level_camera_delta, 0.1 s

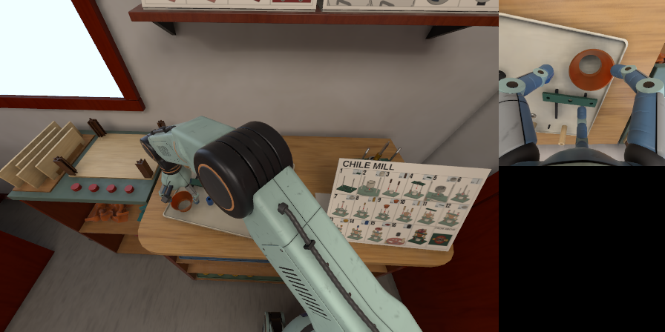R -234 617 376, 0 100 0, -83 0 56, 96, tips 0 -56 147, 49 28 147, -48 28 147. Base. Camera 701, 0 77 63, 100 0 0

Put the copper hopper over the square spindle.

R480506493500500501501t500500500i500500500m500500500 B500500500
